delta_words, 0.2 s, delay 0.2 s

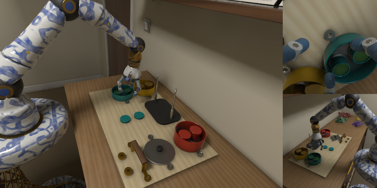R -39 490 794, -13 99 5, -73 -13 68, 68, tips 0 -42 147, 36 21 147, -36 21 146. Base. Camera 589, 3 54 84, 100 -5 0

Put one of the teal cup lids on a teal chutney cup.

R left 19 down 7 near 94 tipnear 3 ccw 2 open 1t500500500i500500500m500500500 B500500500
